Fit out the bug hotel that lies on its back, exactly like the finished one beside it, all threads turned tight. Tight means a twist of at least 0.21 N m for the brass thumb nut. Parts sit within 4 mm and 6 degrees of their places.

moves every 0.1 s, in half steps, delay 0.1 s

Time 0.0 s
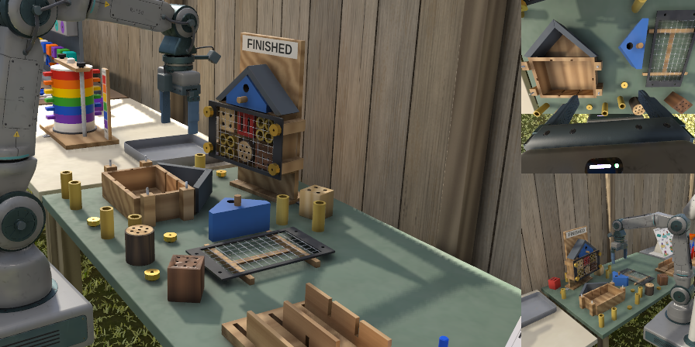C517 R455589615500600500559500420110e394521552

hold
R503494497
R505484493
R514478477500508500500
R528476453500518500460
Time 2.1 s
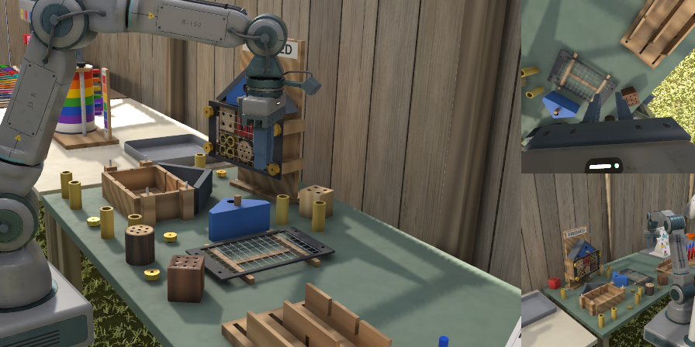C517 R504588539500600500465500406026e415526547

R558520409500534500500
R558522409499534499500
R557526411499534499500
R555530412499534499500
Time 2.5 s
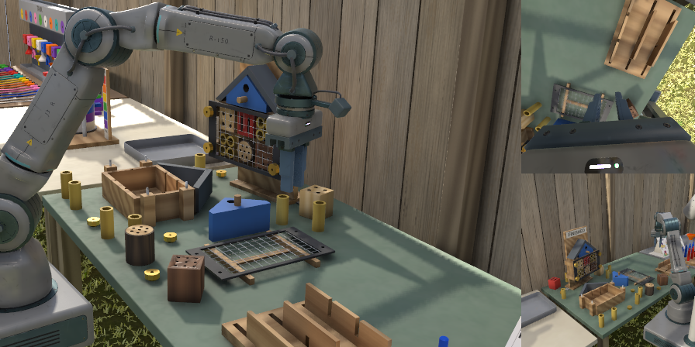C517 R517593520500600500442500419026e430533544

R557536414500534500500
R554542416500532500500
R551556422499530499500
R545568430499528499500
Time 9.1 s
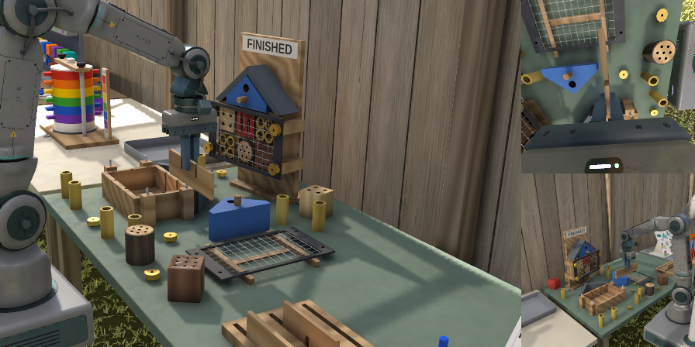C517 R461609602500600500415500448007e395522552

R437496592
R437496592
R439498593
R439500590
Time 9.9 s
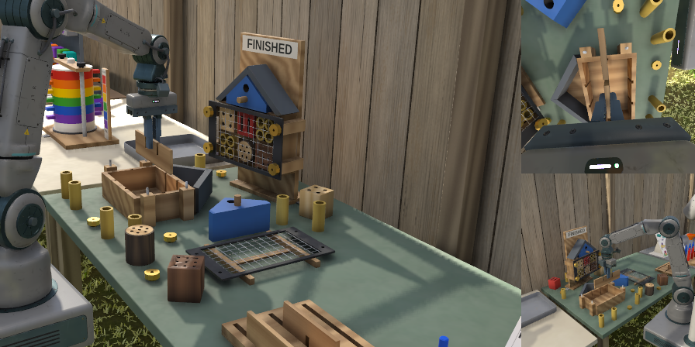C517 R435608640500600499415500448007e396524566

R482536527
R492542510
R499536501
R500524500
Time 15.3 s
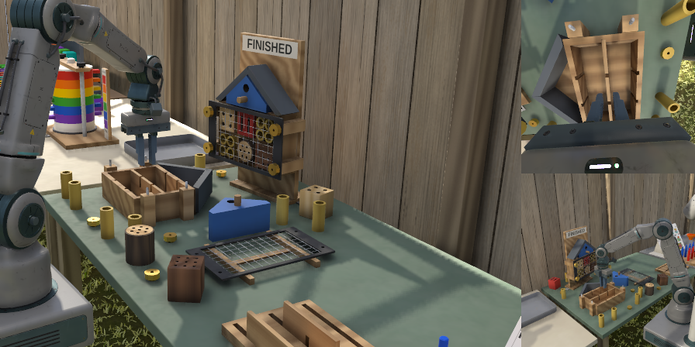C517 R432620645500600500415500448018e397526572

R548484413
R553490404
R555494399
R556496401
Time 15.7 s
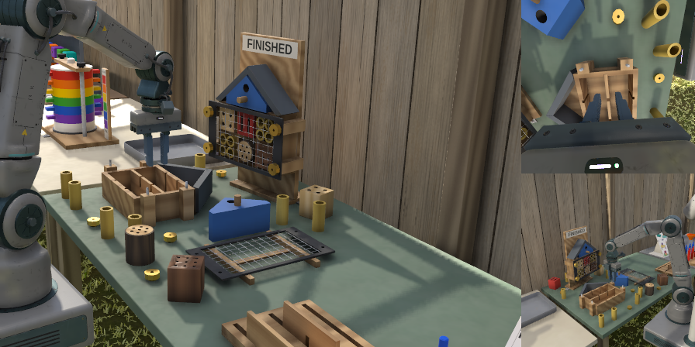C517 R442616627500600500415500448026e395523561

R556498401
R555500399
R553500401
R555500402
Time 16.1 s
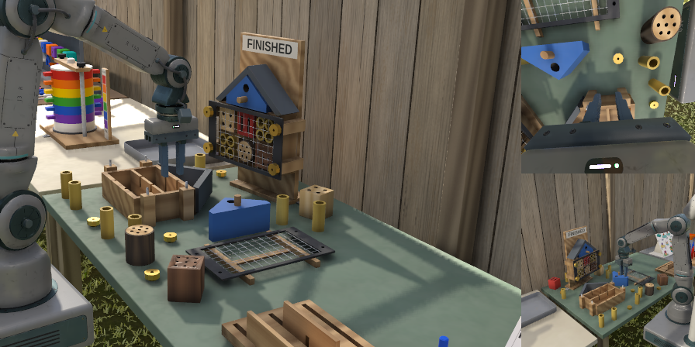C517 R453615606500600500415500448026e393521552

R555502402
R556502401
R555502399
R555502402
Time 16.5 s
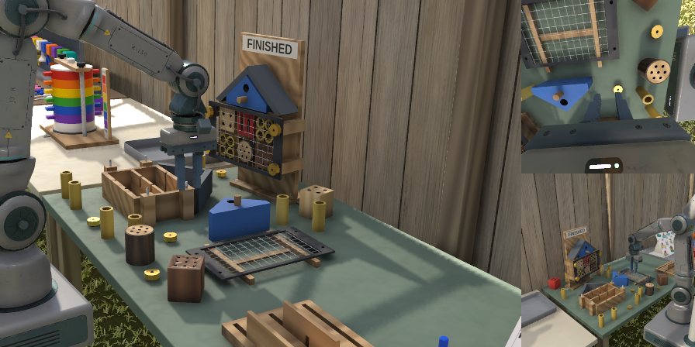C517 R465616585500600500415500448026e394521548

R555504402
R555504402
R553504401
R555504399
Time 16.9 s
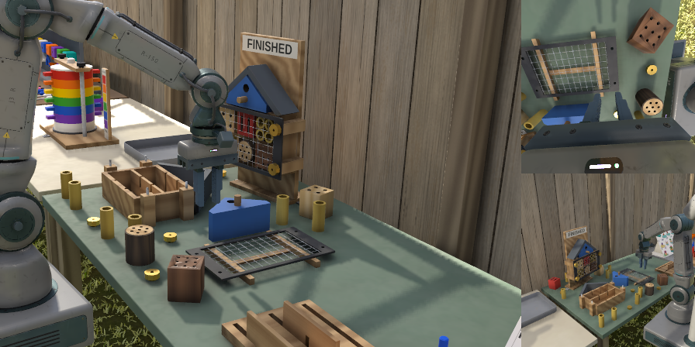C517 R477616564500600501415500448026e398522548

R555506399
R555506402
R555504402497500500500
R555506402
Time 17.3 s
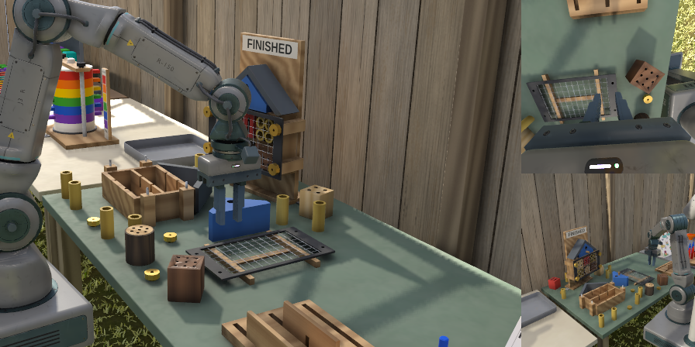C517 R488617542500600501415500448026e408524549

R555508402
R553508401
R553508401e571532487
R555508402
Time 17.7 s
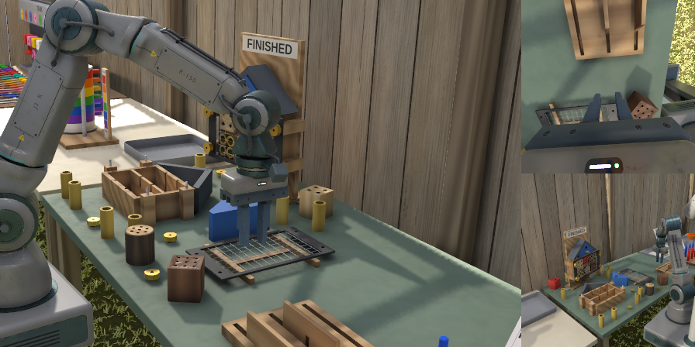C517 R500619521500600500415500448026e423529547

R555510402
R552514405
R548516410
R542518424
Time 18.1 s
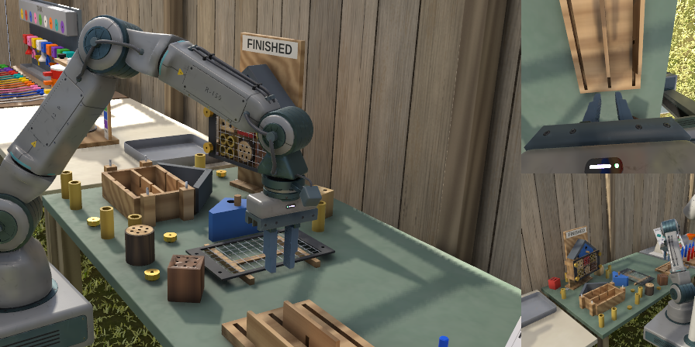C517 R512621500500600500415500448026e438538541

R534522439
R523522460
R511520479
R503512492
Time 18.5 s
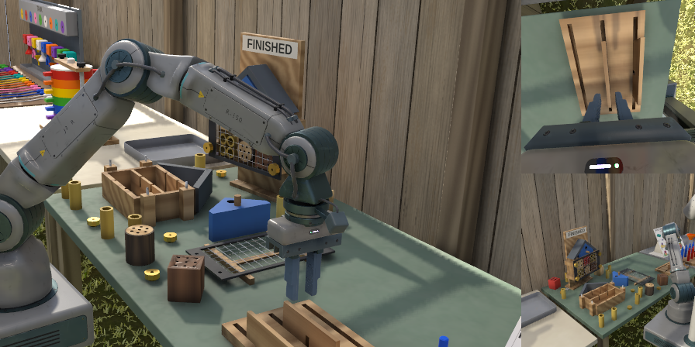C517 R519626487500600500415500448026e448546533

hold
hold
hold
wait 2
R501506501
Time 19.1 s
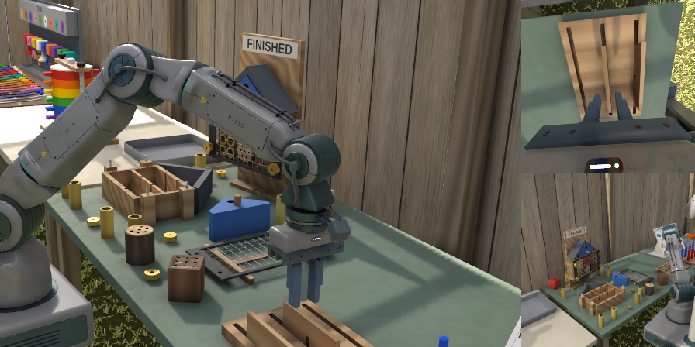C517 R520627486500600500414500448026e449547533

R500514503
R499526501
R500532500
R500534500
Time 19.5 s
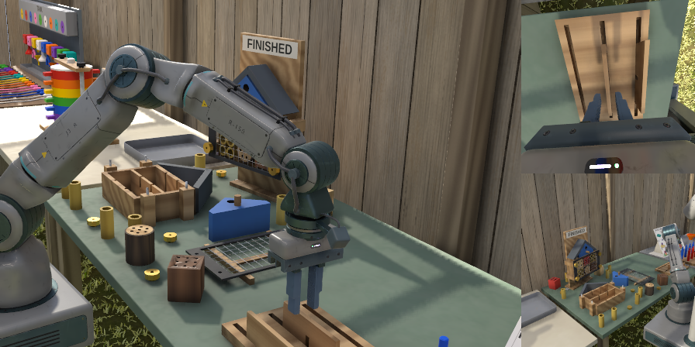C517 R519631486500600500414500448026e449547533

R500530500
R499520499
R500512500
R500506500
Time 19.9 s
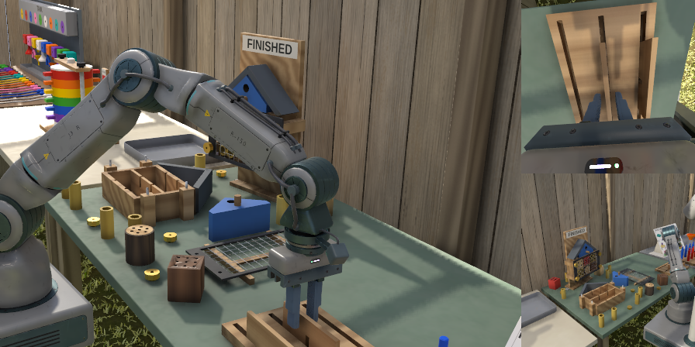C517 R520637486500600500415500448026e451549533

hold
R500502500
R500500500500500500474
hold
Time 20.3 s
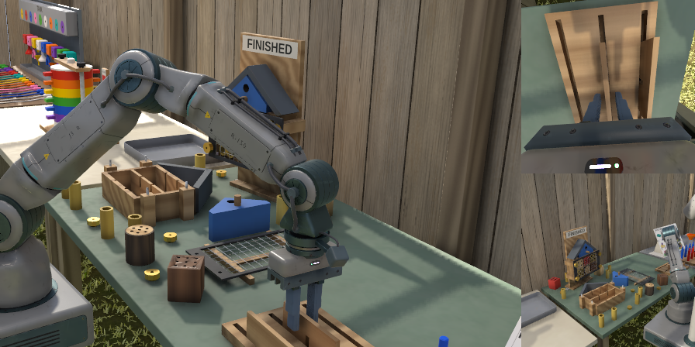C517 R520637486500600500414500448026e451549533

hold
hold
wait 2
R499488501
R499476501
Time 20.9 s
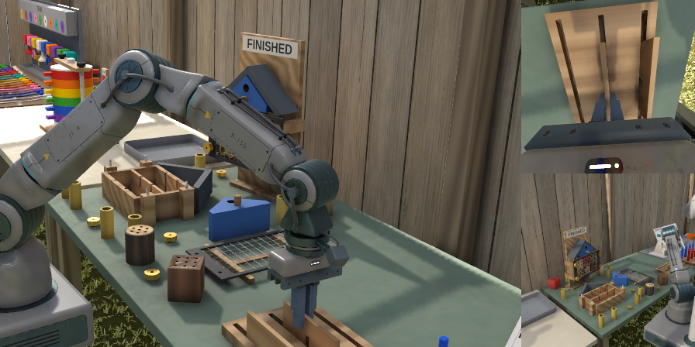C517 R520637486500600500415500448007e451549533

R499458501
R497448506
R485448525500494500500
R472456547500488500500
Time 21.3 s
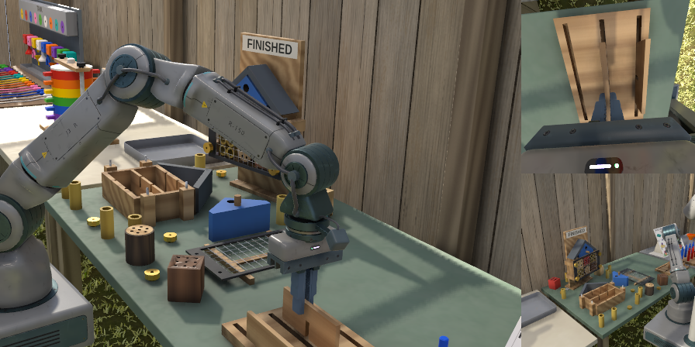C517 R519629486500600500415500448007e449547533

R460466569500480500500
R452472584500474500500
R447476591501472501500
R446478592500470503500
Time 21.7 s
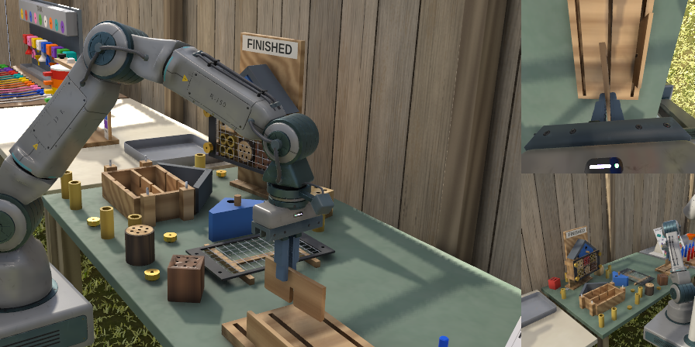C517 R511622500501600500422500437007e437537540

R446482592500470503500
R446484595500472500500
R446486595500472500500
R446486592501472501500
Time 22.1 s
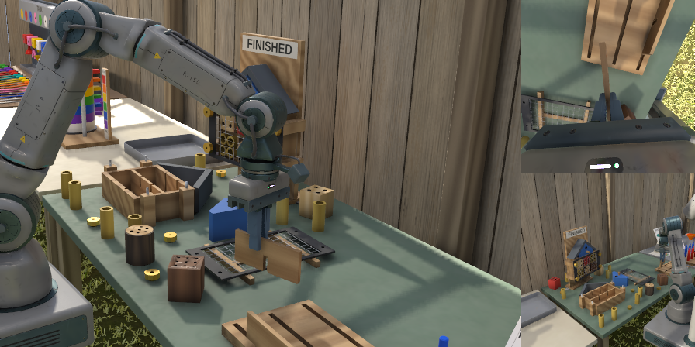C517 R500618520500600500438500421007e421528546

R446486592501472501500
R446486592501474501500
R446486595500474500500
R446488595500472500500
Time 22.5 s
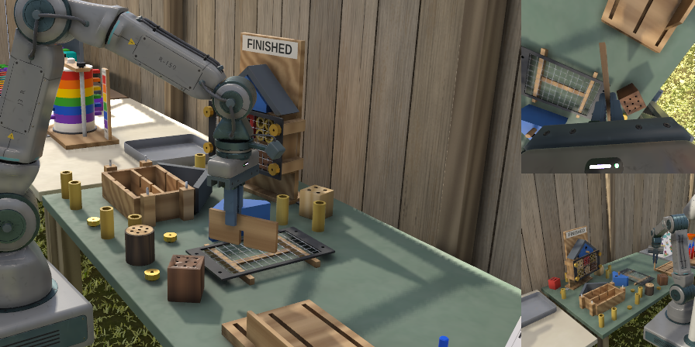C517 R488615540500600500456500410007e407523547

R446488595501472501500
R447488594501472501500
R447488594501472501500
R444490593501472501500
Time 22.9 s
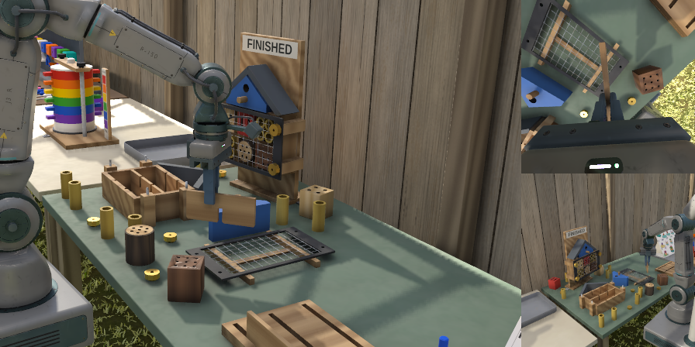C517 R476612560500600499475500403007e396521545

R444490593500472500500
R446490595500474500500
R446490595501472501500
R446492595501472501500
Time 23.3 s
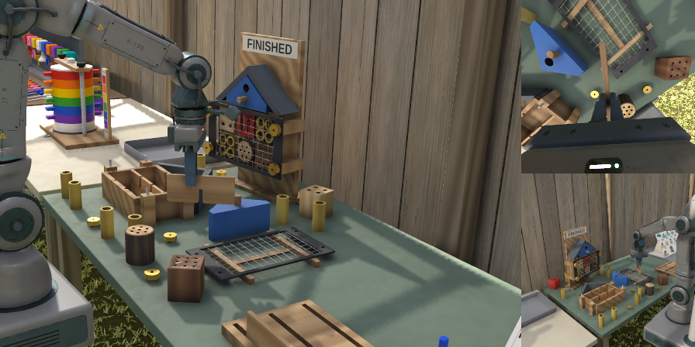C517 R464610580500600499495499400007e390521545

R446492595503472500500
R444492593501472499500
R444494593500472500500
R446496595501472501500
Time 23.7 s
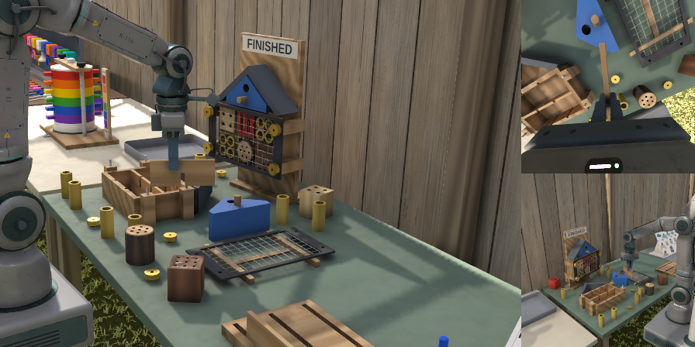C517 R452608600501600500516500401007e389521547

R446498595501472501500
R446498595500470500500
R449504589500472500500
R452510581501474501500
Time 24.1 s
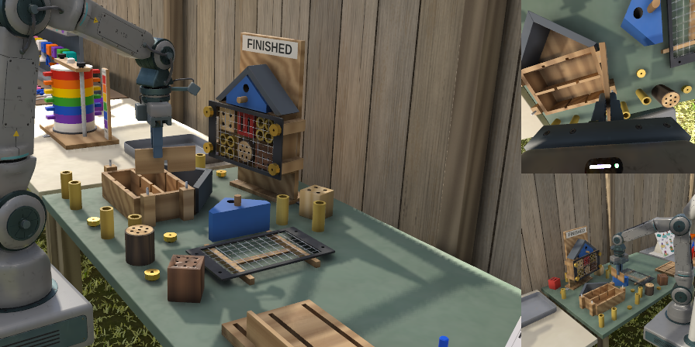C517 R441607621500600500537499407007e392521553

R461516565501480501500
R472524550501486499500
R484536528
R492542510500498500500
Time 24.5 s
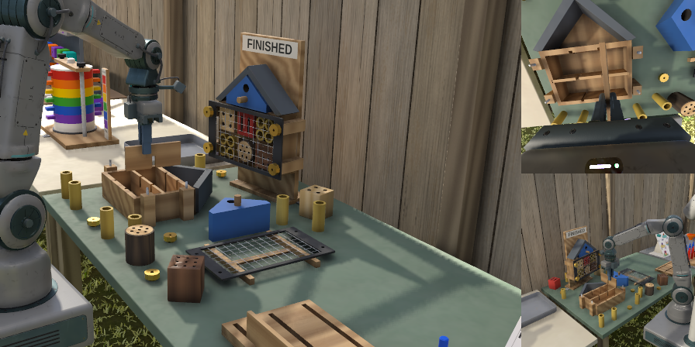C517 R432611635500600500551500414007e395523561

R499536501
R501524499
R501510499
hold
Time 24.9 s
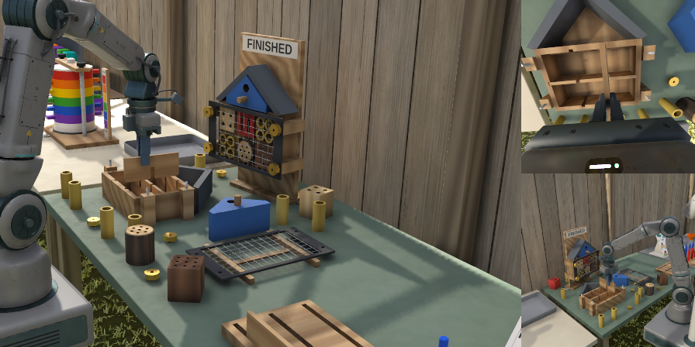C517 R431618637500600500552500414007e397524564

R500500500
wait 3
R500502500501500501500
R500506500
R499508499499500501500
